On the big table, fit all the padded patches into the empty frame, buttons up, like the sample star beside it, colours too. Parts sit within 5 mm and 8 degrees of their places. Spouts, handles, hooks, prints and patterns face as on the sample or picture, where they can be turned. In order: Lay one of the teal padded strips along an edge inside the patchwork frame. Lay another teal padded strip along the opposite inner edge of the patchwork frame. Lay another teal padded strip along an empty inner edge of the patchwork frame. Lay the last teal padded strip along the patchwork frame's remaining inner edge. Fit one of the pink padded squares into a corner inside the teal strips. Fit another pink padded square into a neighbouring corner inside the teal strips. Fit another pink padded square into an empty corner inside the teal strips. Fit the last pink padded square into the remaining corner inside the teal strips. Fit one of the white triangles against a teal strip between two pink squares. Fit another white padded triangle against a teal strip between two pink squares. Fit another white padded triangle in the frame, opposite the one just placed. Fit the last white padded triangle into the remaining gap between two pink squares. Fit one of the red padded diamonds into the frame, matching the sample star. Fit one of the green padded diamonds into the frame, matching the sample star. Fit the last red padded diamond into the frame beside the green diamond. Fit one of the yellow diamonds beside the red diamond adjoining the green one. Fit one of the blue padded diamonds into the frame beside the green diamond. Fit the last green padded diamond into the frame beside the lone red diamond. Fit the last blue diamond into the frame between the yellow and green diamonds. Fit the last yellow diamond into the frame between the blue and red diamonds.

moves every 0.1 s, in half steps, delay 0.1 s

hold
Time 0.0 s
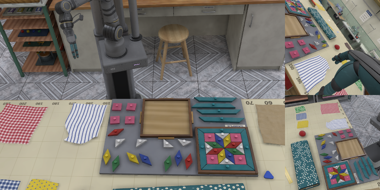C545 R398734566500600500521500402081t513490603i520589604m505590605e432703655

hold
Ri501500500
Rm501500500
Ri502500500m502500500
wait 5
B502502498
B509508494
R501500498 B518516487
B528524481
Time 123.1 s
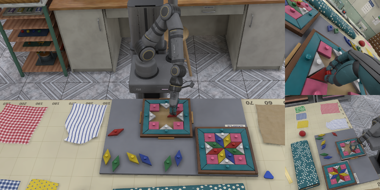C545 R521808521504600496459498409008t512529605i520550605m505549605e521714610

R500502500
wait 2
R498502499t500501500i500499500m500499500
R498504499t499500500i500499500m500499500
R498502499t500499500i500501500m500501500
Rt500498500i500502500m500502500
R498500499t500497500i500503500m500503500
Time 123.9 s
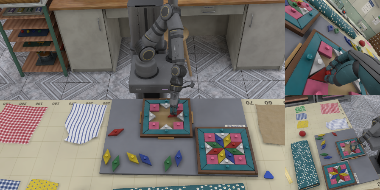C545 R522809522504600496458498409010t512529605i520551605m505550605e521714610

R498496499t500496500i500503500m500504500
R498482499t500495500m500505500e484492505
R497468496t500495500m500503500e471484504
R495464484499498502500t500498500e470480494
R493468465501496503500t501500500e477484473
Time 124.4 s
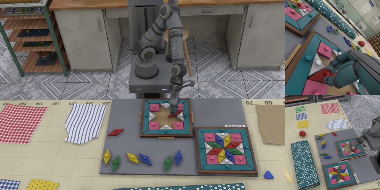C545 R522806522504600496458498409018t512524605i520554605m505555605e519713610

R487474431501494503500
R482476402502492501500
R476480381502490501500
R475484374502490501500
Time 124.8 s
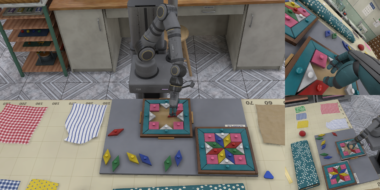C545 R520801513503600497461498408018t512524605i520554605m505555605e516711603

R473490373501488503500
R473494373500490500500
R472498375500490500500
R474500376500490500500
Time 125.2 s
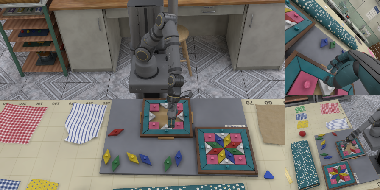C545 R516799492501600498467498406018t512524605i520554605m505555605e514713585

R475502374502488501500
R475506374502488501500
R475508374500490500500
R476510377500490500500
